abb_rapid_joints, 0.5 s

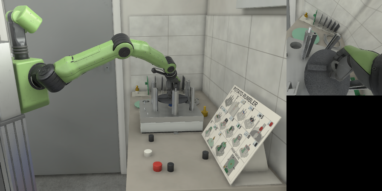R joints -49 134 63 32 128, 608 -500 920, 0 -1 -100, 99 12 0, 31, tips 16 25 124, 24 70 125, 7 71 125, -10 42 56. Torso joints 554. Base. Camera -668 -1114 1360, 81 51 -30, 53 -85 -2
MoveAbsJ [-49.5,133.9,63.1,32.1,128.3], vmax, fine, tool0;
g_MoveTo 30.9;
Set_thumb [15.6,24.6,123.8];
Set_index [23.7,69.5,124.9];
Set_middle [6.8,71.3,125.0];
Set_ring [-10.0,42.5,55.6];
Set_torso [554.3];
Set_base [0.0,0.0,0.0];

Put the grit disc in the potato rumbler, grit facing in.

MoveAbsJ [-49.2,133.9,63.1,32.4,128.2], vmax, fine, tool0;
g_MoveTo 16.1;
Set_thumb [20.4,67.5,103.3];
Set_index [20.7,46.9,116.9];
Set_middle [5.4,47.8,115.3];
Set_ring [-10.0,43.5,55.6];
Set_torso [532.3];
Set_base [0.2,0.0,0.0];
